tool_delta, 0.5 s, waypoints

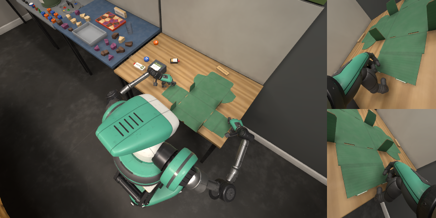R 424 1115 457, 0 99 14, -6 -13 99, 26, tips 16 18 107, 16 75 108, 6 44 75, -10 41 66, -22 39 60. L 3 1119 826, 11 99 1, -99 11 -6, 26, tips 16 -19 106, 16 -75 107, 6 -44 74, -10 -40 66, -21 -39 59. Base. Camera 1124, -3 88 48, 100 4 0

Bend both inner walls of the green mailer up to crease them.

R511509513500500500499t499501500i500500500m500500499r500500500l501500499 L507494513500500499501t500500500i500500500m500500500r500500501l500500500
